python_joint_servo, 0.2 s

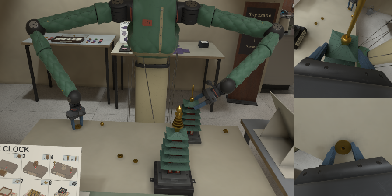R joints 67 71 -121 110 56 -46 6, 476 -475 15, -1 0 -100, 76 -64 -1, 48. L joints 67 73 -105 119 131 -34 -88, 535 256 237, -2 -81 -59, -100 3 0, 92. Torso joints 841. Base. Camera 1816 -12 889, -90 -1 -44, -2 100 3
right.servo_j([1.167, 1.231, -2.117, 1.925, 0.981, -0.796, 0.109])
right.gripper.move(0.048)
left.servo_j([1.174, 1.277, -1.825, 2.069, 2.282, -0.589, -1.531])
left.gripper.move(0.092)
torso.move(0.841)
base.move(0.000, 0.000, 0.000)

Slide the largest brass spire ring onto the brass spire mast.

right.servo_j([1.205, 1.254, -2.125, 1.965, 0.992, -0.826, 0.107])
right.gripper.move(0.038)
left.servo_j([1.173, 1.277, -1.825, 2.069, 2.285, -0.589, -1.532])
left.gripper.move(0.087)
